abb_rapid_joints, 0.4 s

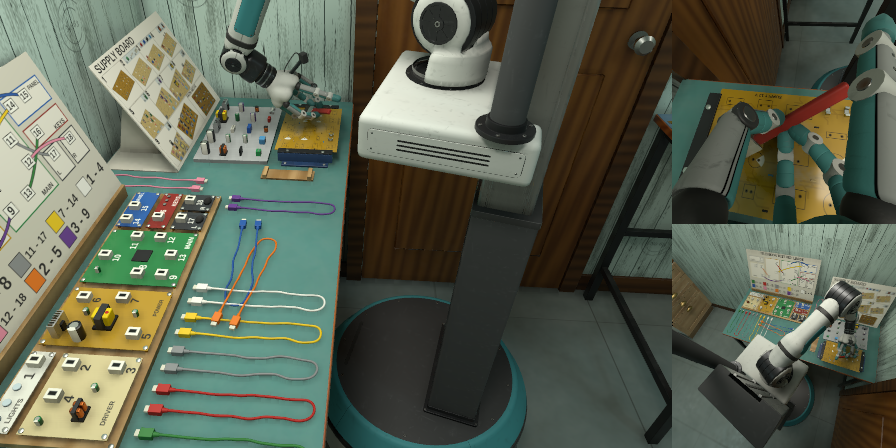R joints 17 59 92 -35 73 -50, 414 -251 859, -69 -36 -62, 26 69 -68, 9, tips 0 -12 146, 100 -32 140, 6 11 145, -5 11 145, -63 -22 147. Torso joints 742. Base. Camera -31 914 1461, 24 -74 -62, -95 -32 1
MoveAbsJ [17.0,59.5,92.1,-34.8,73.5,-49.8], vmax, fine, tool0;
g_MoveTo 8.7;
Set_thumb [0.0,-12.5,145.6];
Set_index [100.1,-32.3,139.9];
Set_middle [6.4,10.8,145.3];
Set_ring [-5.3,10.7,145.3];
Set_little [-62.5,-21.8,147.1];
Set_torso [741.6];
Set_base [0.0,0.0,0.0];

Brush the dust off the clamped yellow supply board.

MoveAbsJ [16.2,59.0,93.2,-34.2,73.2,-49.3], vmax, fine, tool0;
g_MoveTo 15.6;
Set_thumb [0.0,17.9,121.2];
Set_index [99.5,-32.7,139.6];
Set_middle [-5.8,-12.7,126.9];
Set_ring [8.2,-12.6,126.1];
Set_little [-62.5,-19.8,147.1];
Set_base [0.1,0.0,0.0];
